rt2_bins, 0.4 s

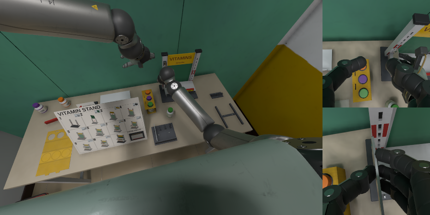R 709 -174 182, 61 -11 -79, -12 -99 4, 0, tips 0 -7 144, 23 7 146, 0 7 146, -23 7 146. L 664 -52 401, 68 -19 -70, -15 -98 12, 25, tips 0 22 145, 23 -102 129, 0 -20 147, -23 -102 129. Base. Camera 125 -16 786, 52 -12 -84, -23 -97 0

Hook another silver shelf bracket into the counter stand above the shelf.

0 128 128 128 128 128 128 255 128 122 134 128 131 130 128 133 131 128 132 130 128 128 128 128 128 128 204 128 128 128 128 128 128 128 128 128 128 128 128 128 128 128
